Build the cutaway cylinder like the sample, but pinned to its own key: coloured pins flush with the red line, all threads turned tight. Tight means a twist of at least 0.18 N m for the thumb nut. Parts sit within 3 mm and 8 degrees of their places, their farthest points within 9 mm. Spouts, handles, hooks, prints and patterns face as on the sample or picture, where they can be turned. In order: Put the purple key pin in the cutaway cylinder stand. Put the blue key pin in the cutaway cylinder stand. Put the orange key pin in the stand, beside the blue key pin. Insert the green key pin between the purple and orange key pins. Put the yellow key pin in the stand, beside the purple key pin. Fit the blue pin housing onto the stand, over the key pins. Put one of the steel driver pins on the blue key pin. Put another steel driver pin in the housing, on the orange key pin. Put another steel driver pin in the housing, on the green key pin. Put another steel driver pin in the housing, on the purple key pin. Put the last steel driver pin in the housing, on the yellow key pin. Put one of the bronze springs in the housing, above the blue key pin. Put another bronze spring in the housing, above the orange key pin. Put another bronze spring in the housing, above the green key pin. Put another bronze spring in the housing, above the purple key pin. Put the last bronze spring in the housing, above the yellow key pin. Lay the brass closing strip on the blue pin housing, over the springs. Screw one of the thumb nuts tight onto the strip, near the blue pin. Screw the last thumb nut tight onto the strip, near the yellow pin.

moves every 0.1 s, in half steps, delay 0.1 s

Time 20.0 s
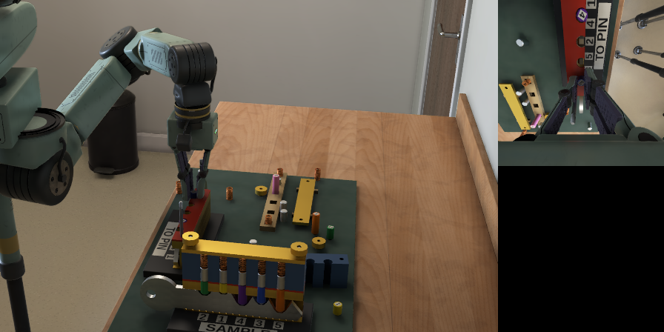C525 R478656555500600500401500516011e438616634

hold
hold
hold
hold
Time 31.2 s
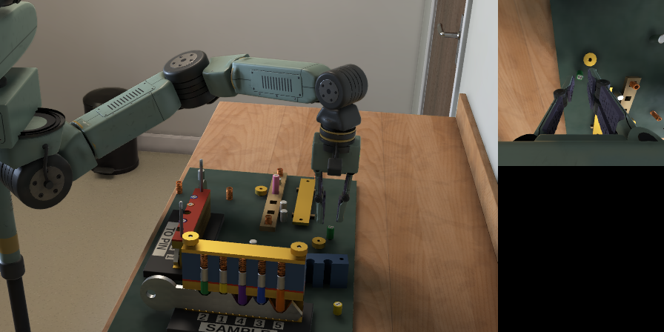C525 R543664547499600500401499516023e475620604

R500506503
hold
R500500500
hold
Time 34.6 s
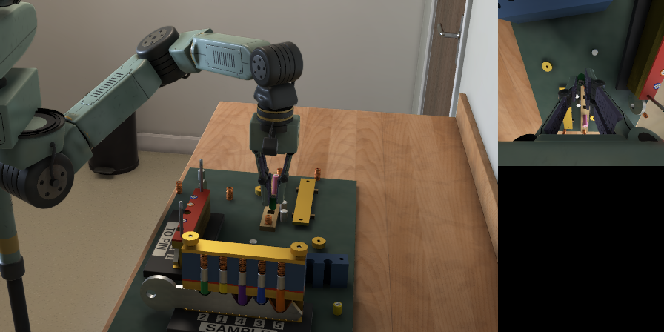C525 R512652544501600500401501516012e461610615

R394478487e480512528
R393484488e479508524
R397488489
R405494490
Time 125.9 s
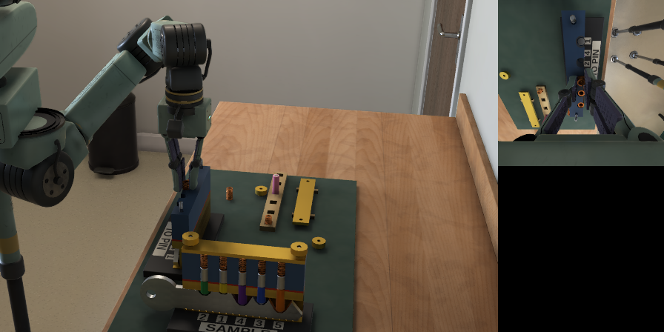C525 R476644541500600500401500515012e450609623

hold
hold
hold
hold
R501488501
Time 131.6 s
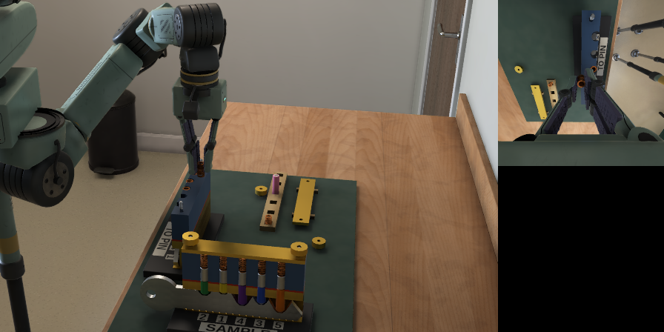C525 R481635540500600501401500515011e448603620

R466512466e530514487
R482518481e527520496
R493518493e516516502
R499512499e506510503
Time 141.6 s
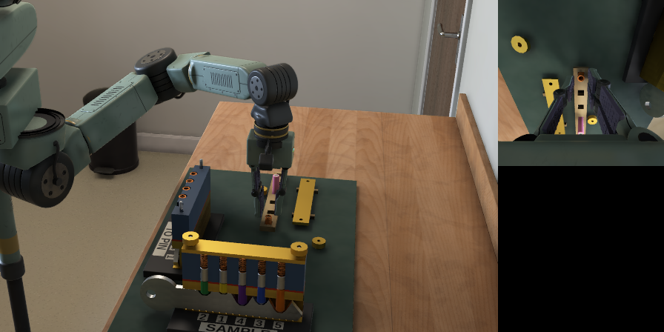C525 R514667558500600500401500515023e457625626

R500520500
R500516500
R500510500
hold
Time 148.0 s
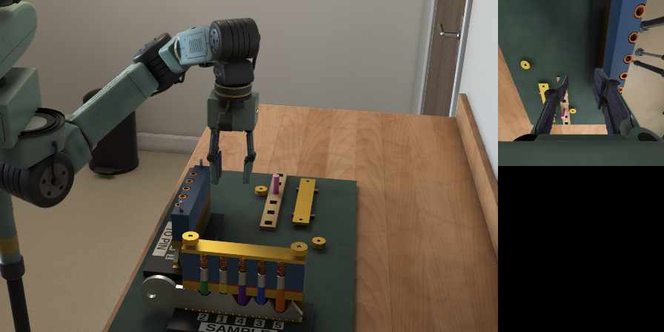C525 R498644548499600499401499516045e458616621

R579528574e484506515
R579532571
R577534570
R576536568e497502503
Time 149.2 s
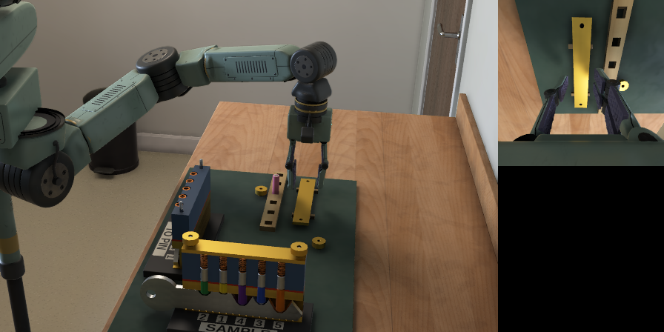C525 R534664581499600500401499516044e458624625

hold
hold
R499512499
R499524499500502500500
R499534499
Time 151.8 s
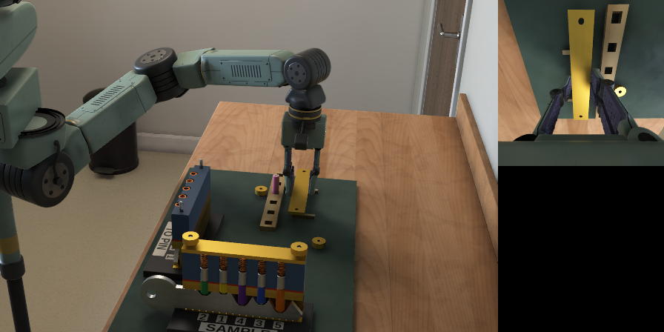C525 R530665579500600500401500516031e456624626

R424436443
R420440442
R418446440499498501500
R416448437
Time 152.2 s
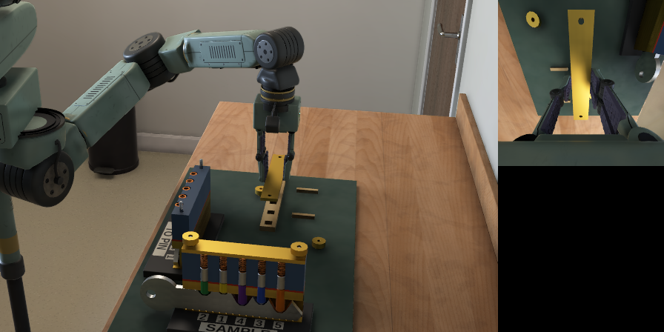C525 R517653569500600500401500516031e451616626

R417450439
R416452437
R416458437
R414462436
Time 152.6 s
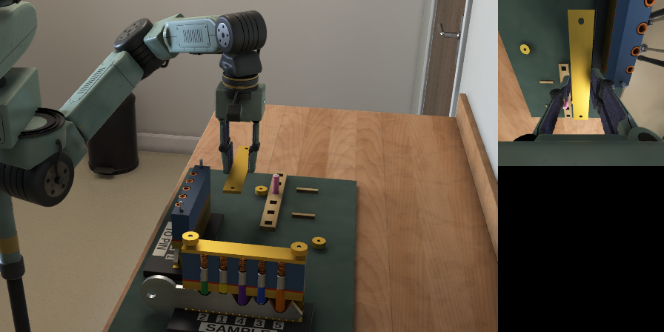C525 R498642555500600500401500515031e447608625

R424470443
R434480450e517496486
R455496466e524510490
R475508480e516510496
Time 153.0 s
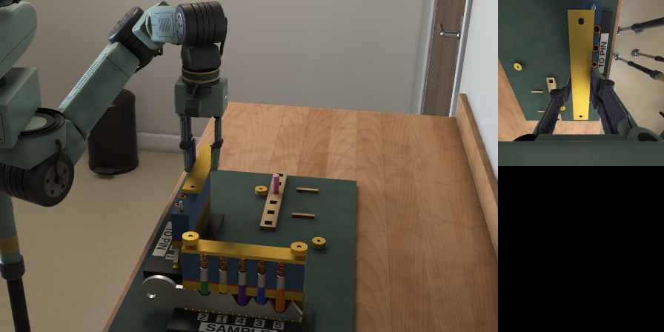C525 R481635543501600500401501515031e447603621

R490510490
R496508496
R500506500
hold
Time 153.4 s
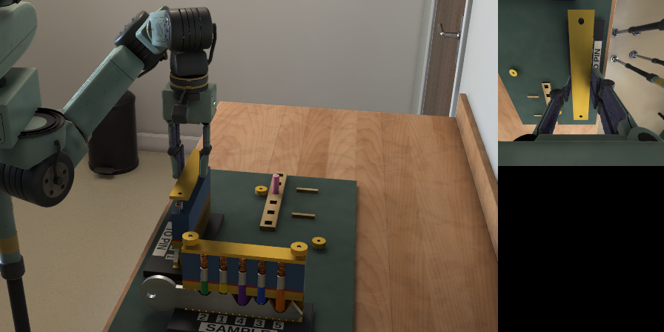C525 R478637540500600500401500516031e449605621

hold
hold
R501500499
R501504499
R501508499
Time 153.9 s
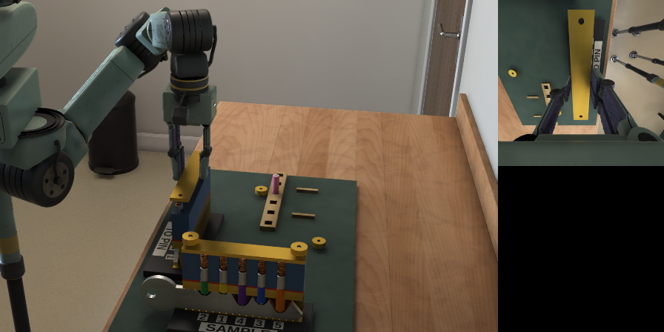C525 R478638540500600500401500516031e449605621

R500508500
R500508500
R500508500
R500510500
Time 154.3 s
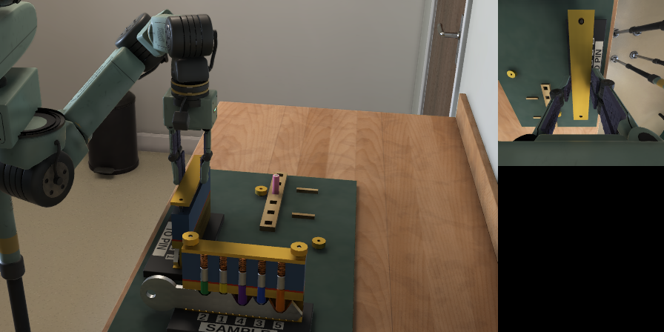C525 R478640540500600500401500516031e449606621

R500508500
R500508500
R500508500
R500510500
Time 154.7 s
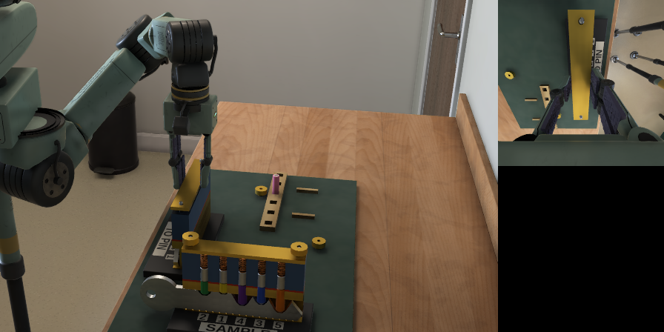C525 R478642540500600500401500516031e450607622

R500510500
R500510500
R500498500500500500500
R500498500501500499500
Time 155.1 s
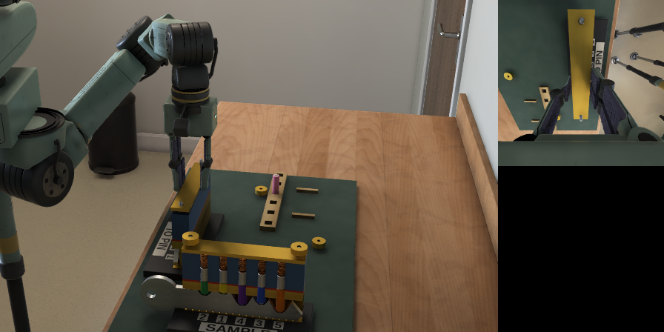C525 R478643540500600499401500515032e450608623

hold
hold
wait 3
R500500500503500500500
R499500499
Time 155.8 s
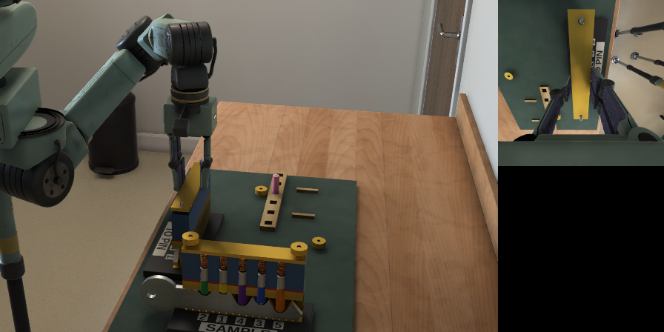C525 R478643540500600499401500515031e450607623

hold
hold
R499498501
R499498501
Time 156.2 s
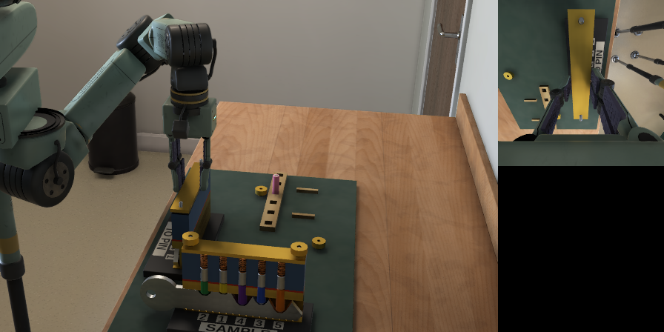C525 R478643540500600500401500516031e450607622

R500500503
hold
R501500501
R503500500
hold
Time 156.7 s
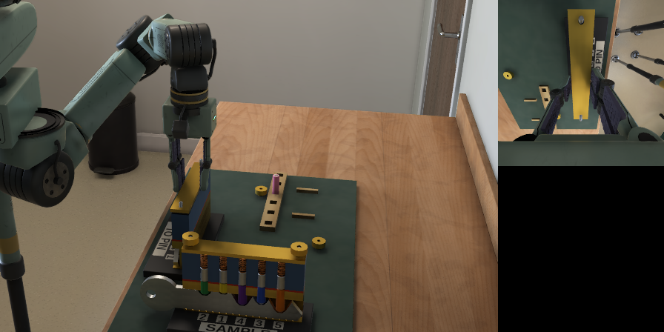C525 R478644540500600500401500516031e450607622

R501500499
hold
R499500499
hold
R500500500
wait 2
R500498500500500500513
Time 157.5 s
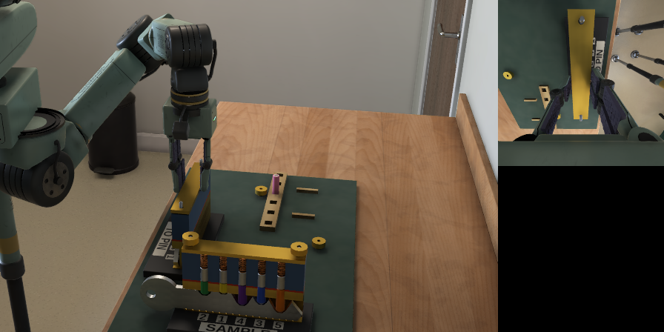C525 R478644540500600501401500515031e450607622

R500500500
hold
hold
hold
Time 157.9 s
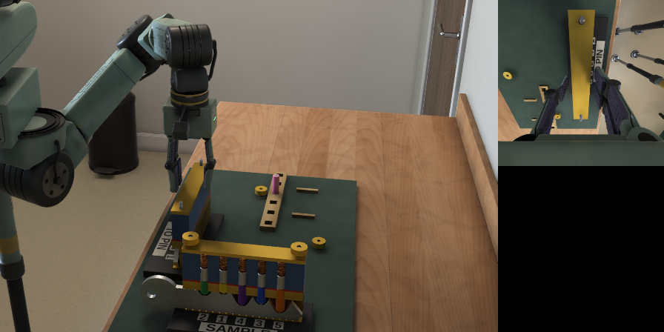C525 R478644540500600501401500515045e450607622

R500492500
R500480500497500500500
R503468503497490500500
R507464507500474500500
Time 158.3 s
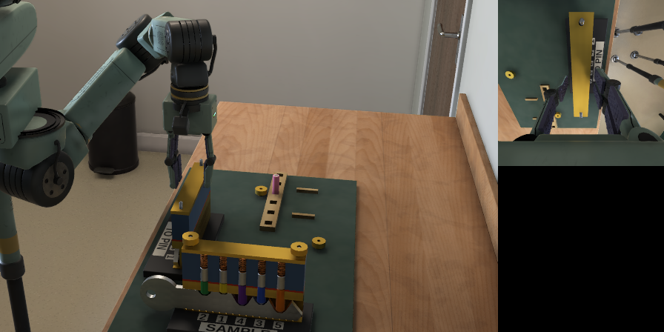C525 R478641540500600500401500515045e450606622

R515466510500464500500e486478494
R524474516500462500486e500496497
R532486524500462500500e503506503
R538496530500462500500e494502506
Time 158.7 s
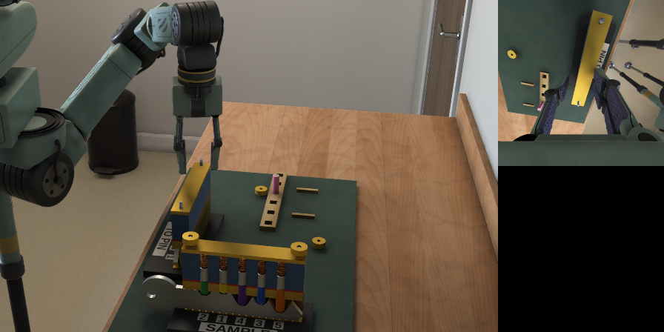C525 R482635543500600500401500490041e448603621

R541504536500460500500
R545512540500462500500
R548518546500462500500
R546524550501462499500
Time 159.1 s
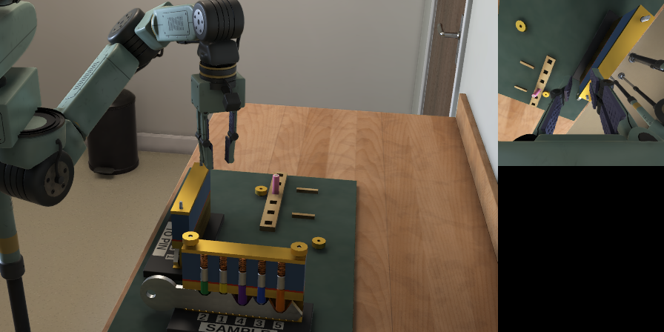C525 R490636549500600500406500466031e446603623

R545530554501462499500
R542534560500462500500
R539538562500462500500
R536542565501460499500
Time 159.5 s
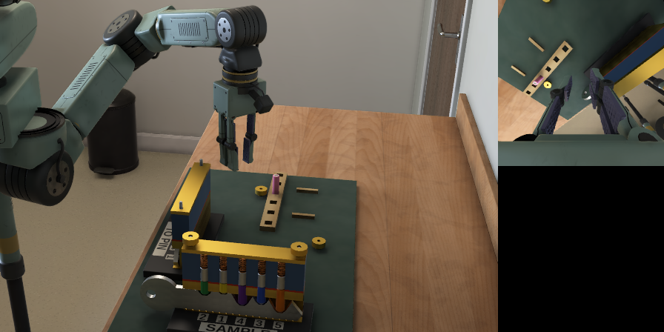C525 R500642562499600499421499439031e442605626

R532544564501462499500
R529544567501462499500
R525548568500464500500e491546528
R524552569499464499500e491554531
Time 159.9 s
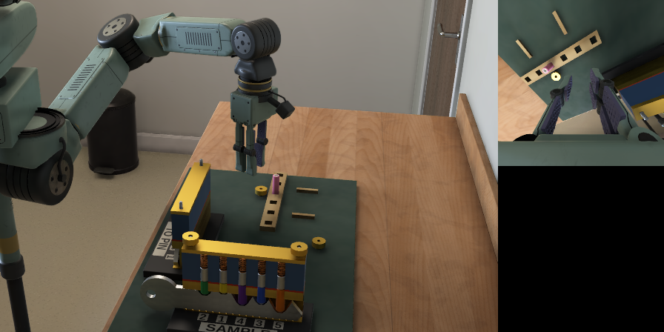C525 R507652576500600500441500419031e438608630

R522558568500472500500e486544528
R517554565501482499500e483530523
R510550552501492499500
R504542535
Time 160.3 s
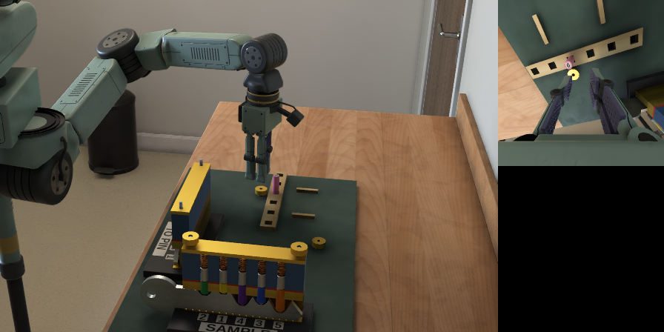C525 R511662588500600500455499410031e436618636

R498528516
R497516506
R496508501
hold
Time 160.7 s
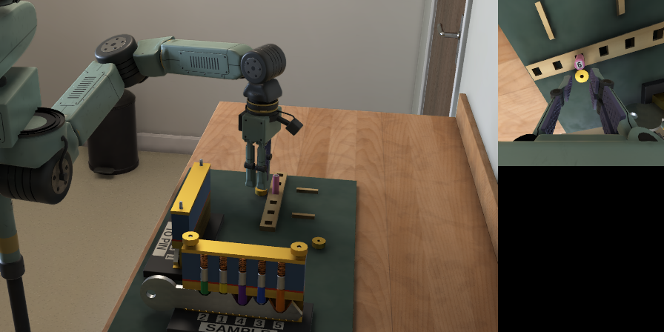C525 R511669593500600500456500410031e434622638

R500500500
hold
hold
R499504499
R497512500
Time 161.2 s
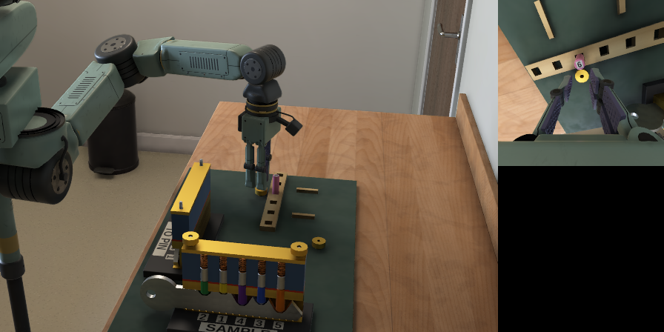C525 R511669593500600500456500410031e434622638

R497520500
R500522500
R500520500
R500514500
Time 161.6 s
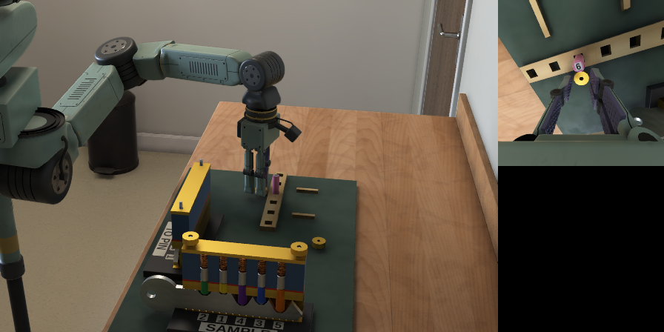C525 R510673593500600500456500410031e433623639

R500508500
hold
hold
R500498500500500500489
hold
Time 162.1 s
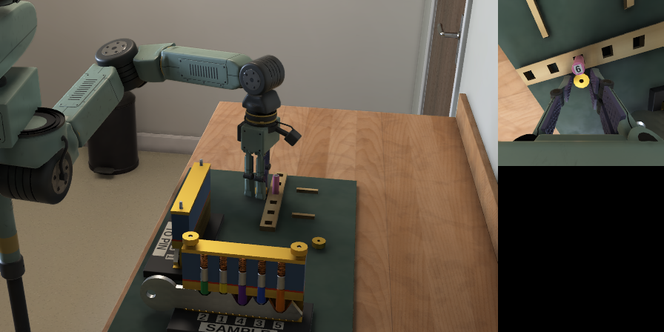C525 R510674593500600500456500410031e433624639

R500500500
hold
hold
hold
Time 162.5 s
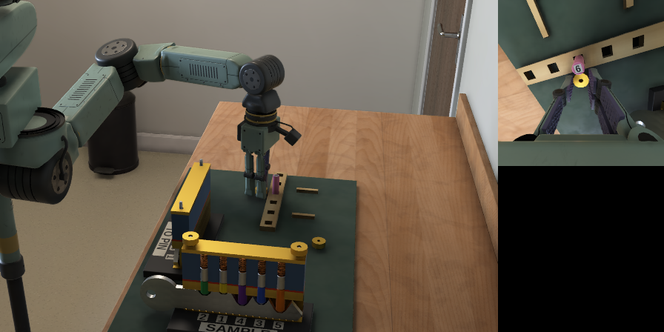C525 R510674593500600500456500410025e433624639

R500500500500500500492
hold
R500498500
R500486500
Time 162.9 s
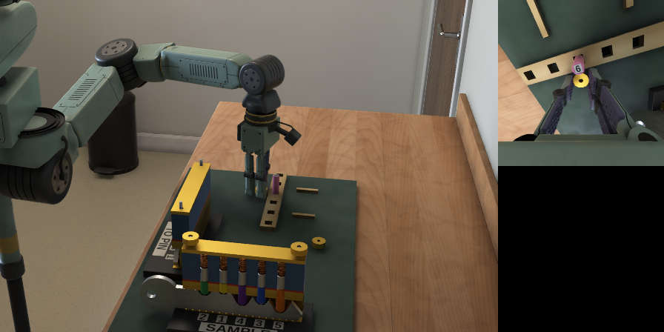C525 R510674593500600500456500410024e433624639

R499470499
R496448496500504500500
R489432489500510500500
R476420473500516500500
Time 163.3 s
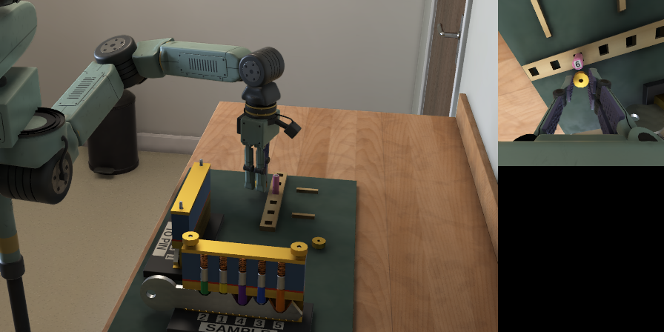C525 R510668593500600500456500410024e433621638

R463416460500518500500
R454420450501518501500
R447426443500516503500
R444434437499516501500
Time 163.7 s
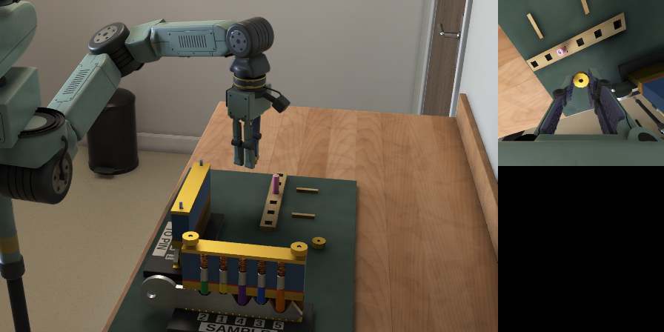C525 R504653587501600500446500416024e432614636

R441440435499516501500
R438448432499518501500e504476484
R441456435499516501500e523498489
R447468440499512501500e526504492
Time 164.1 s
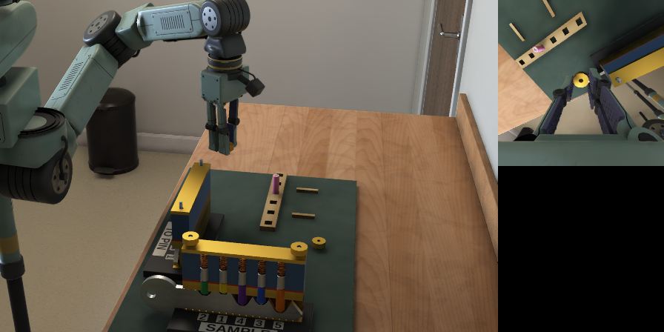C525 R491639572501600500436500423024e431607633

R459484453499508501500
R472500469
R485512484
R494516494
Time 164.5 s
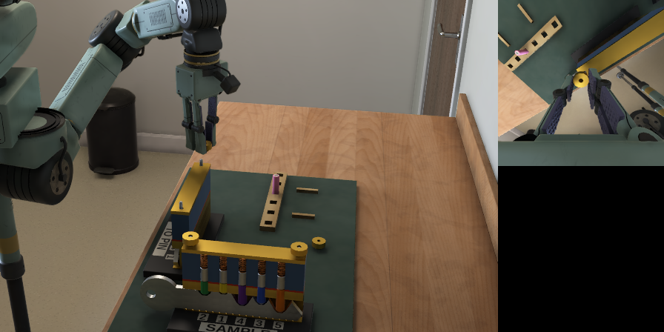C525 R482634563501600500431500428024e434607631

R499512499
hold
hold
R501500499
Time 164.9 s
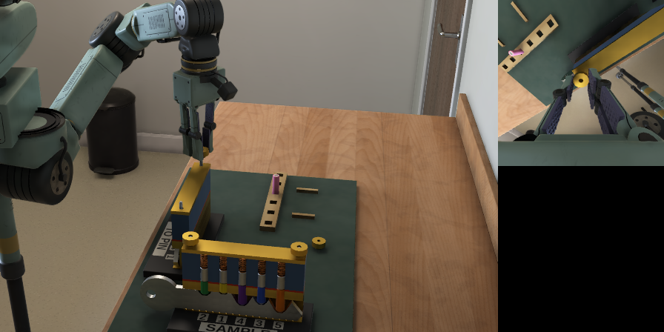C525 R481637561500600499431500428024e434608632

R500500500
R499502501
R499504501
R499508501
R500510500
R500510500
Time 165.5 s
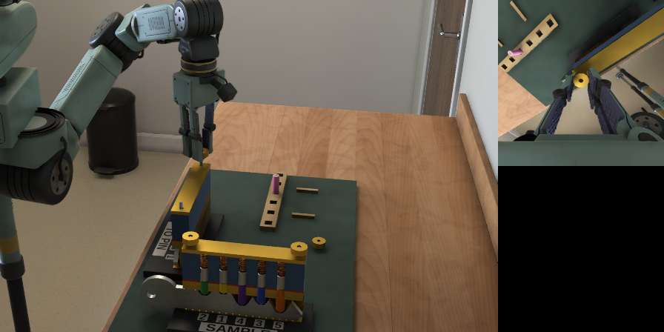C525 R481638561500600499431500428024e433608632

R500508500
R500510500
R500510500
R500510500
